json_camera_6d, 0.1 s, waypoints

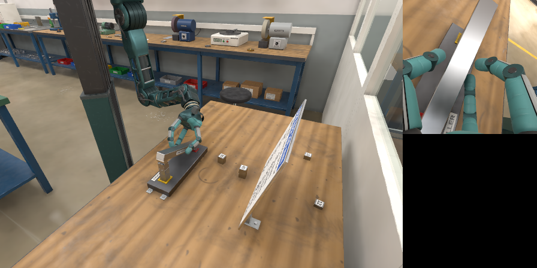R -89 45 765, -41 84 -36, -88 -25 40, 39, tips 0 -48 152, 15 9 152, -15 9 152. Base. Camera 540, -1 -84 -55
{"arm": {"position": [-0.089, 0.045, 0.765], "rotation": [-0.248, -0.478, -0.842, -0.879, -0.254, 0.403], "gripper": 0.039, "thumb": [0.000, -0.048, 0.152], "index": [0.015, 0.009, 0.152], "middle": [-0.015, 0.009, 0.152]}, "base": [0.000, 0.000, 0.000]}

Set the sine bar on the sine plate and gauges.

{"arm": {"position": [-0.082, 0.028, 0.771], "rotation": [-0.253, -0.480, -0.840, -0.879, -0.248, 0.407], "gripper": 0.083, "thumb": [0.000, -0.057, 0.153], "index": [0.039, 0.023, 0.153], "middle": [-0.039, 0.023, 0.153]}, "base": [0.001, 0.000, 0.000]}
